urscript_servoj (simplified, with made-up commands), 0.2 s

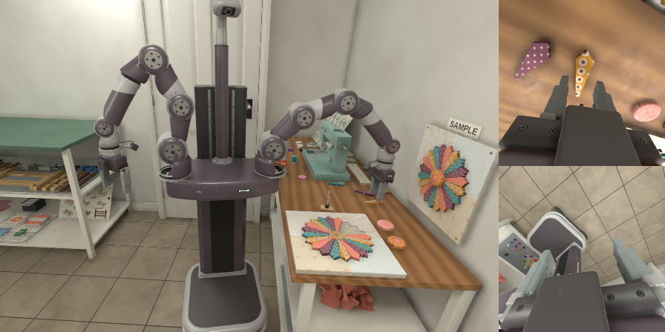R joints 81 -14 28 134 0 32 -48, 92 -392 128, 0 0 -100, -56 -83 0, 94. L joints 85 40 17 77 0 46 7, 99 658 51, 0 -1 -100, 100 3 0, 40. Torso joints 620. Base. Camera 1006 -48 576, -91 14 -38, 14 99 3
right: servoj([1.4179, -0.2418, 0.4850, 2.3432, 0.0075, 0.5513, -0.8326])
right: rq_move(0)
left: servoj([1.4848, 0.7000, 0.3034, 1.3466, -0.0050, 0.7978, 0.1209])
left: rq_move(146)
set_torso([0.620])
set_base([0.000, 0.000, 0.0000])

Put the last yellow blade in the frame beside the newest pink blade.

left: servoj([1.4862, 0.7297, 0.3243, 1.3439, -0.0053, 0.7499, 0.1199])
set_base([0.000, 0.000, -0.0001])
